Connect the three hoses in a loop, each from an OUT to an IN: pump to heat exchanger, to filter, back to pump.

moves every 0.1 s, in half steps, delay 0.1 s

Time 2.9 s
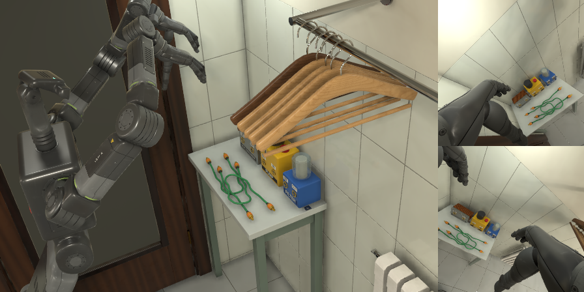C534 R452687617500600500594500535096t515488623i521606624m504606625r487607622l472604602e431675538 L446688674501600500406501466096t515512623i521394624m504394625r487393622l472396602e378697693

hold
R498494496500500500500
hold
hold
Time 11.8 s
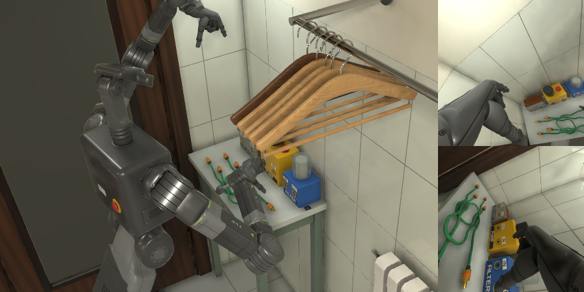C534 R506805642548580535485468593072t515488623i516605624m506544574r490540566l479538560e504787526 L473687696500600500420500440072t515512623i516395624m506456574r490460566l479462560e405698695

hold
hold
hold
hold
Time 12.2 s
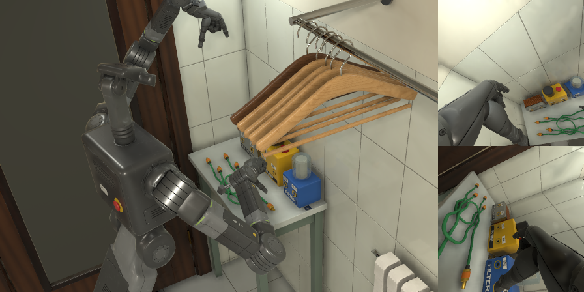C534 R507805642548580535485468593072t515488623i516605624m506544574r490540566l479538560e504787527 L475688696500600500420500440072t515512623i516395624m506456574r490460566l479462560e405698695

hold
E498504
E487524
E470553
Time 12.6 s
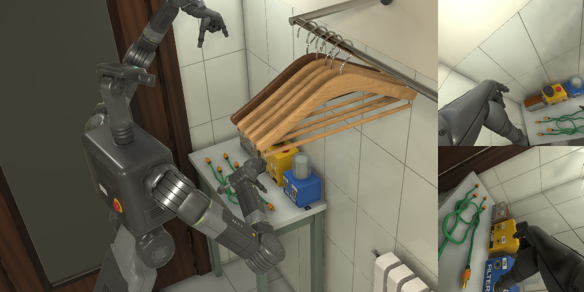C534 R507805642548580535485468593072t515488623i516605624m506544574r490540566l479538560e504787527 L475688697500600500420500440072t515512623i516395624m506456574r490460566l479462560e405698695

E454582
E446595
E451586
E467558
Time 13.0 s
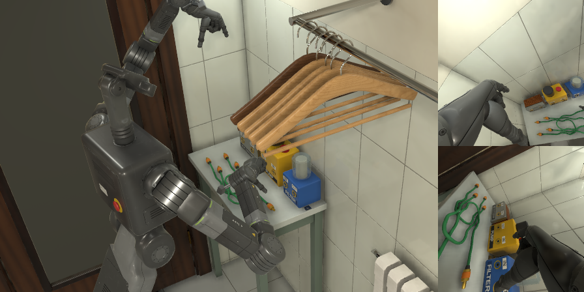C534 R507805642548580535485468593072t515488623i516605624m506544574r490540566l479538560e504787527 L475688696500600500420500440072t515512623i516395624m506456574r490460566l479462560e405698695

hold
hold
hold
hold
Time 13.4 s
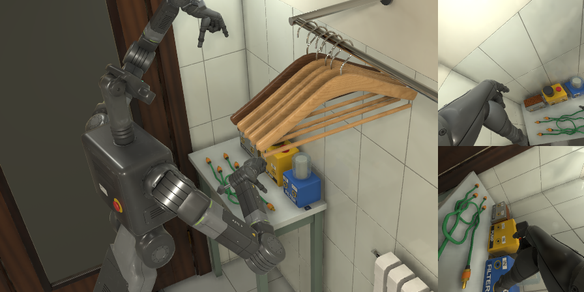C534 R507805642548580535485468593072t515488623i516605624m506544574r490540566l479538560e504787527 L475688697500600500420500440072t515512623i516395624m506456574r490460566l479462560e405698695

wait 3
L500500497500502500500
L504508498499506501500
L508520500500512503500
L514534502499520504500
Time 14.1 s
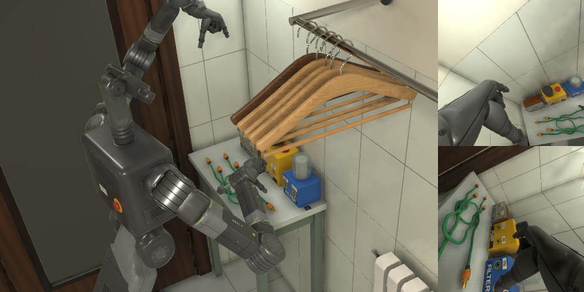C534 R507805642548580535485468593072t515488623i516605624m506544574r490540566l479538560e504787527 L475689696499600499419499442072t515512623i516395624m506456574r490460566l479462560e405698695

L519546503499528504500e511542512
L523556504499534504500e512550514
L526568504499540504500e515558513
L529580504499546504500e512566514
